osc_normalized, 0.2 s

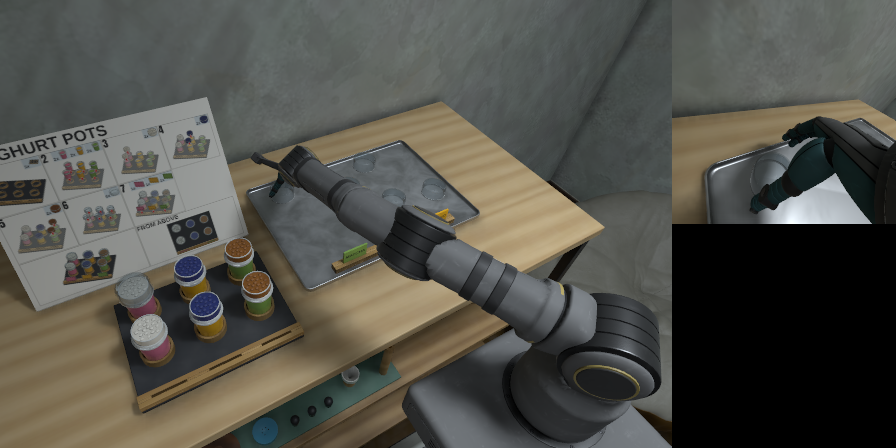R 730 149 50, 37 29 -88, 63 -78 0, 78, tips 13 -6 104, 18 84 105, 3 85 105. Base. Camera 6 435 738, 58 -36 -73, -48 -88 5

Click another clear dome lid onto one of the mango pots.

[-0.005, 0.002, -0.077, 0.000, 0.000, 0.000, -0.95, 0.000, 0.000, 0.000, 0.000, 0.000, 0.000, 0.000, 0.000, 0.000, 0.000, 0.000, 0.000]
